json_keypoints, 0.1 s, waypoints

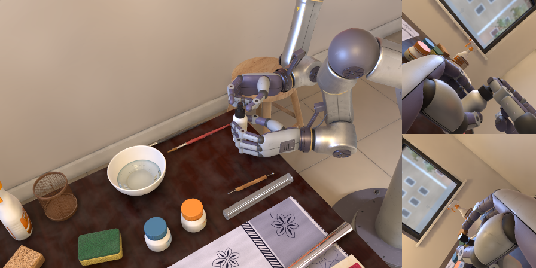R 588 173 167, 27 96 2, 96 -27 4, 10, tips 16 28 137, 25 74 138, 6 36 98, -11 30 88. L 585 184 111, 82 -57 -4, -57 -82 -9, 30, tips 17 -28 136, 25 -75 138, 5 -74 138, -14 -72 133. Camera 531 990 901, 14 -69 -71, -99 -12 -7
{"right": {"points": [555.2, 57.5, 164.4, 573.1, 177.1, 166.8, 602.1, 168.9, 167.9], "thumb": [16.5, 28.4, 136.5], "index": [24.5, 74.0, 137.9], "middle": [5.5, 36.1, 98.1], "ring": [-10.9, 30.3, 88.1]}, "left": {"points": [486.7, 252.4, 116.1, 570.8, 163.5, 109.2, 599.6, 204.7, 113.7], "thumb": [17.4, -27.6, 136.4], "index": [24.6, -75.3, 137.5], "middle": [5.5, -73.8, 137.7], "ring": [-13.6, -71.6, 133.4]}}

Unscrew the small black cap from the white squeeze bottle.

{"right": {"points": [554.9, 57.3, 164.4, 572.9, 176.8, 166.7, 601.6, 168.8, 167.9], "thumb": [16.7, 28.5, 136.6], "index": [24.5, 74.6, 137.7], "middle": [5.5, 36.1, 97.0], "ring": [-10.9, 30.4, 86.8]}, "left": {"points": [486.4, 251.2, 116.2, 575.6, 169.0, 110.5, 595.9, 198.9, 113.7], "thumb": [18.4, -58.7, 125.4], "index": [25.6, -62.2, 133.6], "middle": [5.5, -60.8, 131.6], "ring": [-14.7, -69.1, 131.9]}}
